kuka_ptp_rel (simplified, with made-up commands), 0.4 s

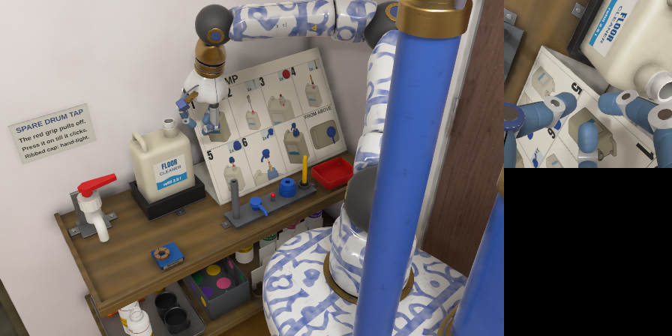R joints -122 -60 -78 111 110 -78 -116, 523 33 231, 29 4 -96, 95 -13 28, 22, tips 0 -20 147, 16 9 146, -16 9 146. Torso joints 521. Base. Camera -275 517 781, 64 -50 -59, -63 -77 -3

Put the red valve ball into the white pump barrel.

PTP_REL {A1 11.44, A2 1.43, A3 3.40, A4 12.90, A5 -5.16, A6 6.85, A7 15.93}
GRIP(23.2)
